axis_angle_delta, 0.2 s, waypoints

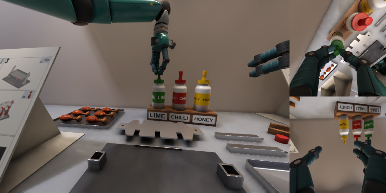R 521 -49 211, 75 58 -32, -61 79 2, 81, tips 0 -50 145, 12 49 147, -12 49 147. L 576 268 218, 0 0 -100, -46 -89 0, 7, tips 0 12 145, 12 -12 146, -12 -11 146. Base. Head 37 11. Camera 179 56 190, 79 59 -19, 60 -80 0

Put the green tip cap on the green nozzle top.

right position: 0.0 0.0 0.0; rotation: -0.43 0.46 -0.78 0.1; gripper: 8.2; thumb: 0.0 -0.1 0.0; index: 0.0 0.0 0.0; middle: 0.0 0.0 0.0
left position: 0.0 0.0 -0.2; gripper: 1.0; thumb: 0.0 0.2 0.0; index: 0.0 -0.2 0.0; middle: 0.0 -0.2 0.0
